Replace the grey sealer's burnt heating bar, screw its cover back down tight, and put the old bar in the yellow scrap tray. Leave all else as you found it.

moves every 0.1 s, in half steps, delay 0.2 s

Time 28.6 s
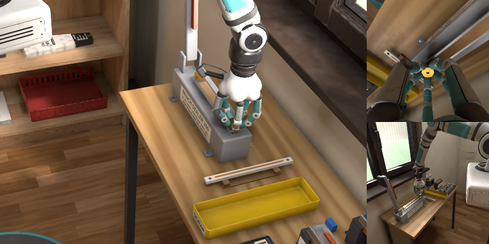C540 R548739539500600500588500547021t500482645i518494646m510515646r488515646l483495645e491592529

R498496498500394500500
R498496500500394500500
R498496500500396500500
R498496498500396500500
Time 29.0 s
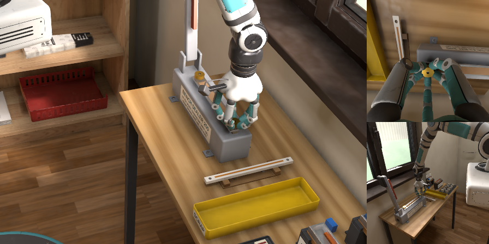C540 R548739540500600500528500596021t500482645i518494646m510515646r489515646l483495645e491592529

R498496498500394500500
R498496498500394500500
R498496498500396500500
R498496498500396500500
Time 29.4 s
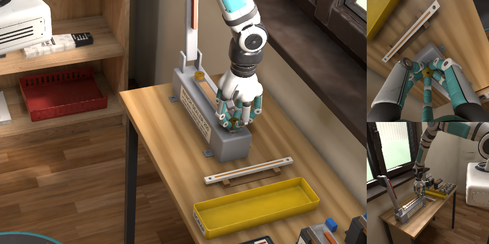C540 R548739539500600500451500587021t500482645i518494646m510515646r489515646l483495645e491592528

R498496498500394500500t500508496i488505493m493489493r510490493l512503494
R498496498500394500500t500501499i498501499m499498499r502498499l502501499
R498496500500408500500t500499500i501500500m500501500r500501500l499500500
R498498500500448500500m500501500
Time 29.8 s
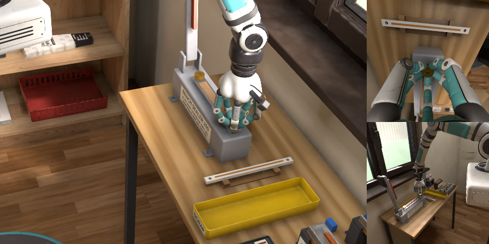C540 R548739539499600500403500526022t500481646i518493646m511515646r488515646l482494646e491592528

R498498498500498500500t500500499m500500499r500500499
R498498498500552498500t500499499i500500499m501500499r500501499l499500499
R498498498500588498500t500498499i502499499m502502499r499502499l498499499
R498498500500602500500t500498500m502502500r499502500
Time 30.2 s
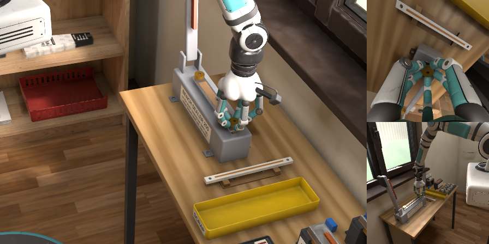C540 R548739539500600500402500521025t500479645i520493646m511516646r487517646l480495646e491592529

R498498500500606500500i502499500r499501500
R498498500500606500500
R498496498500604500500t500499501i501500501m501501501r499501501l499500501
R500496498500604500500i502500501m501502501r499502501l498499501
